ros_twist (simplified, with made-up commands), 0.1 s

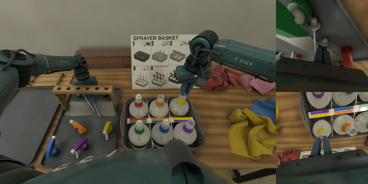R 500 -73 982, 1 -1 -100, -37 93 -1, 10. L 468 375 822, -36 -32 -88, 72 -69 -4, 2. Base. Head 15 48. Camera 105 20 1376, 65 17 -74, 26 -97 0

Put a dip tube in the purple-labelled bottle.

right_twist: {linear: {x: 0.000, y: 0.000, z: 0.000}, angular: {x: 0.00, y: 0.00, z: 0.00}}
right_gripper: {position: 0.006}
left_twist: {linear: {x: 0.031, y: 0.029, z: 0.075}, angular: {x: 0.00, y: 0.00, z: 0.00}}
left_gripper: {position: 0.000}
cmd_vel: {linear: {x: 0.000, y: 0.000}, angular: {z: 0.00}}
head: {pan: 0.00, tilt: 0.00}
